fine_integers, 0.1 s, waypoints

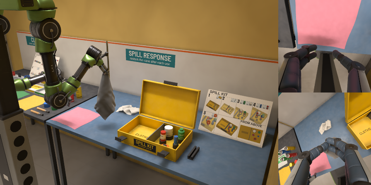R 508 -222 1244, 59 -1 -81, -38 -89 -27, 0, tips 0 3 142, 12 13 146, -12 16 145. L 380 71 977, 0 0 -100, 0 -100 0, 40, tips 0 29 145, 12 -28 146, -12 -28 147. Base. Camera -718 -1299 1736, 78 51 -38, 54 -84 -1
50785,-22214,124408,-27756,6871,-9057,0,0,286,14199,1152,1328,14569,-1152,1573,14498,38001,7101,97732,-31395,-17,18,4019,0,2911,14528,1151,-2815,14631,-1152,-2823,14665,0,0,0

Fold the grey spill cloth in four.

56781,-21039,124608,-26472,10193,-7739,11,0,1537,13337,1152,-13,14050,-1152,568,14157,38043,7059,97714,-31541,-31,-46,4006,0,3036,14538,1152,-2905,14646,-1151,-2910,14667,-19,44,0
